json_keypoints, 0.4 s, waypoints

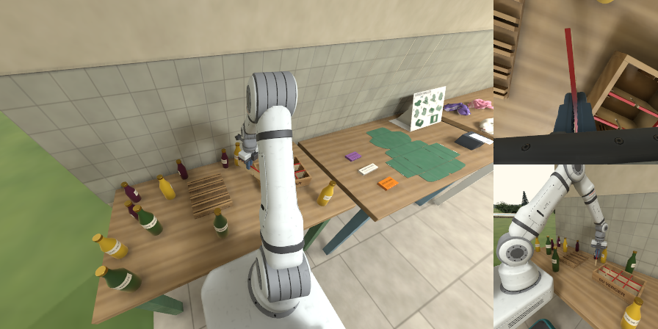R 562 -130 137, 0 1 -100, 40 -91 0, 4. Base. Camera -1 119 769, 65 -27 -71, -39 -92 0
{"arm": {"points": [561.3, -130.7, 256.7, 556.8, -119.1, 136.8, 566.5, -141.0, 136.7]}, "base": [0.0, 0.0, 0.000]}

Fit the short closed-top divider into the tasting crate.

{"arm": {"points": [534.5, -242.3, 250.3, 535.7, -232.0, 130.4, 533.3, -251.9, 130.3]}}
